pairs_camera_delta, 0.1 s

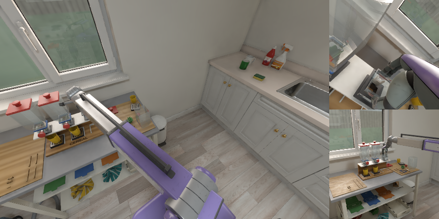R -548 -4 912, 0 72 70, -48 -61 63, 53, tips 16 12 122, 24 80 123, 7 80 123, -8 29 64, -17 31 57. Base. Camera 874, 0 -71 -71

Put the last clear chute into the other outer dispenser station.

position x=+0 y=+4 z=+4 grip=-15 thumb thumb_x=+2 thumb_y=+24 thumb_z=-5 index index_x=-1 index_y=-14 index_z=-1 middle middle_x=+0 middle_y=-12 middle_z=-2 ring ring_x=+0 ring_y=+0 ring_z=-1 little little_x=+1 little_y=+0 little_z=+2 | base forward=+0 left=+0 turn_left=+0.0
